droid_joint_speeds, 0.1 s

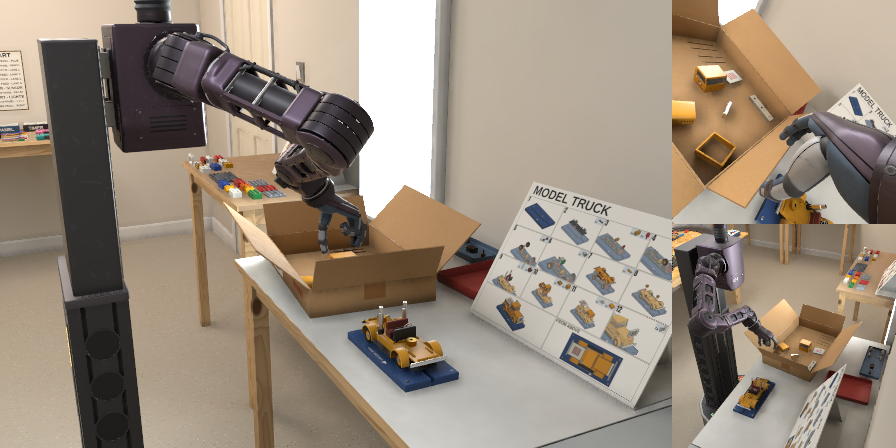R joints 65 61 -112 140 7 -71 92, 349 -152 163, 2 0 -100, 99 14 2, 59, tips 13 3 104, 20 75 106, 5 75 105, -9 34 55, -18 33 50. Torso joints 806. Base. Camera -180 -1309 575, 39 88 -28, 91 -41 -1

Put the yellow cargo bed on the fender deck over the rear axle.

[0.01, 0.02, 0.00, -0.03, 0.02, 0.05, -0.01, 0.27, 0.000, 0.000, 0.000, 0.000, 0.000, 0.000, 0.000, 0.000, 0.000, 0.000, 0.000, 0.000, 0.000, 0.000, 0.000, 0.000, -0.196, 0.106, 0.00]
